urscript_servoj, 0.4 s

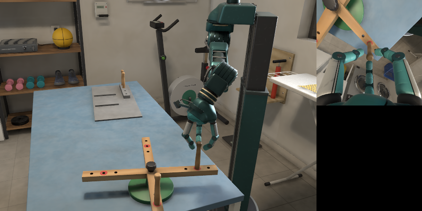R joints -91 70 47 -32 -91 -133, 133 622 179, 1 0 -100, -81 -58 0, 32, tips 0 -24 152, 21 12 152, -21 12 152. Torso joints 632. Base. Camera 133 1463 673, 15 -91 -40, -99 -17 2
servoj([-1.5829, 1.2195, 0.8219, -0.5641, -1.5927, -2.3256])
rq_move(200)
set_thumb([0.000, -0.024, 0.152])
set_index([0.021, 0.012, 0.152])
set_middle([-0.021, 0.012, 0.152])
set_torso([0.632])
set_base([0.000, 0.000, 0.0000])

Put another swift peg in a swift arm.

servoj([-1.4934, 1.2079, 1.0112, -0.5552, -1.7308, -2.4384])
set_index([0.021, 0.012, 0.153])
set_base([0.000, 0.000, 0.0001])
